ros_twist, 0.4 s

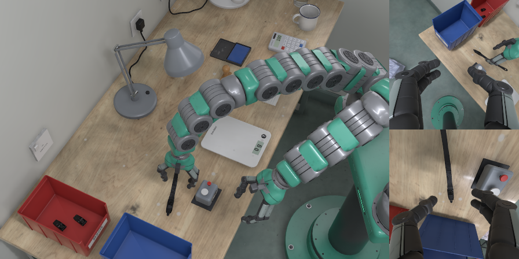R 759 75 105, 10 9 -99, -97 21 -8, 65, tips 0 -41 145, 12 41 146, -12 40 147. L 578 269 295, 57 6 -82, 28 -95 13, 52, tips 0 35 145, 12 -34 147, -12 -34 147. Camera 728 848 1502, -2 -57 -82, -100 5 -1

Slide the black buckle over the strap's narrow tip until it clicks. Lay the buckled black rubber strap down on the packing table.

right_twist: {linear: {x: -0.083, y: 0.001, z: 0.143}, angular: {x: 0.13, y: -0.41, z: -0.01}}
right_gripper: {position: 0.066}
right_thumb: {thumb_x: 0.000, thumb_y: 0.000, thumb_z: 0.000}
right_index: {index_x: 0.000, index_y: 0.000, index_z: 0.000}
right_middle: {middle_x: 0.000, middle_y: 0.000, middle_z: 0.000}
left_twist: {linear: {x: 0.000, y: 0.000, z: 0.000}, angular: {x: 0.00, y: 0.00, z: 0.00}}
left_gripper: {position: 0.053}
left_thumb: {thumb_x: 0.000, thumb_y: 0.000, thumb_z: 0.000}
left_index: {index_x: 0.000, index_y: 0.000, index_z: 0.000}
left_middle: {middle_x: 0.000, middle_y: 0.000, middle_z: 0.000}
